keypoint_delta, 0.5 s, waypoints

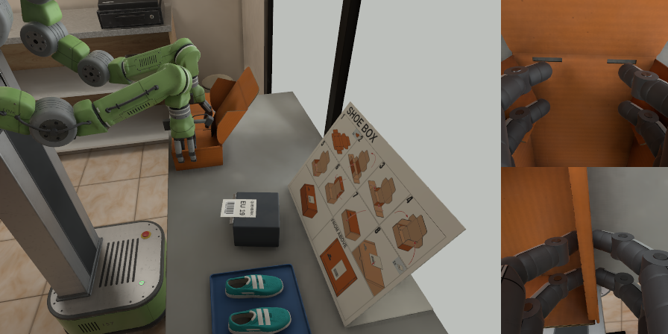R -208 610 809, 1 100 0, 10 0 -100, 3, tips 18 -7 145, 18 11 146, -18 15 144, -18 -5 145. L -213 614 1009, 0 100 -1, 98 0 18, 55, tips 19 36 147, 18 -35 147, -18 -40 146, -18 40 146. Base. Camera 658, -1 63 78, 100 2 0

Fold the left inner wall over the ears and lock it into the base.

R500500500500500496499500505t500526484i500461474m500471485r500526484 L500501494518500503483500496t500509500i500490500m500489500r500511500 B500500500
